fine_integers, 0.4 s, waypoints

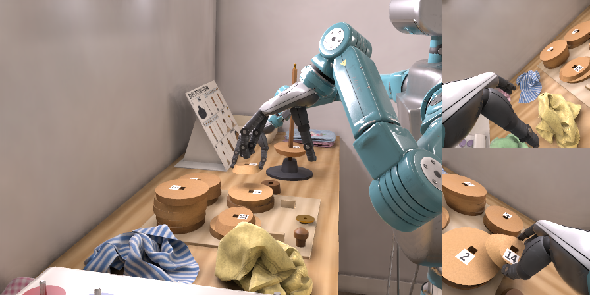R 547 -209 878, -4 27 -96, 100 3 -3, 40, tips 15 16 124, 16 98 126, 6 45 63. L 409 319 1052, 0 0 -100, -100 0 0, 96, tips 15 12 123, 21 -106 124, 4 -106 125. Base. Camera 313 1260 1289, 21 -95 -24, -98 -22 2
54679,-20878,87802,-20320,-20912,-2490,4021,1540,1593,12443,1552,9767,12622,619,4460,6328,40902,31904,105245,22210,-22215,13,9600,1516,1198,12310,2121,-10566,12424,410,-10620,12530,0,0,0

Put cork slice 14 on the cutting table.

60326,-27943,83885,-20338,-20910,-2491,2630,1742,4218,11848,1642,6930,12832,619,4462,6318,40921,31955,105219,22222,-22218,-33,9600,1514,1197,12310,2122,-10566,12424,410,-10620,12530,1,-22,-3
